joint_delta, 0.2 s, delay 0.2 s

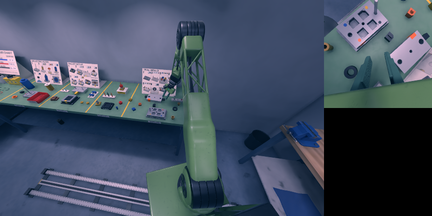R joints 11 51 101 37 47 10, 845 -48 121, -10 47 -88, 80 56 22, 34. Torso joints 816. Base. Camera 18 175 858, 68 -16 -72, -23 -97 0

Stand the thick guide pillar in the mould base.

R503501457289428498500 B500500500
